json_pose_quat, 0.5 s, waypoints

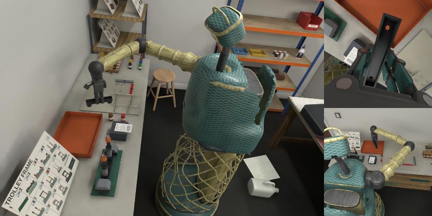R 732 -83 277, 0 0 -100, 38 -92 0, 31. Base. Camera 399 1040 1223, -5 -75 -65, -99 -2 10
{"arm": {"position": [0.732, -0.083, 0.277], "rotation": [0.002, 0.981, 0.196, 0.002], "gripper": 0.031}, "base": [0.000, 0.000, 0.000]}

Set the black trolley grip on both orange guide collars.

{"arm": {"position": [0.676, 0.091, 0.311], "rotation": [0.002, 0.880, 0.475, -0.001], "gripper": 0.021}}
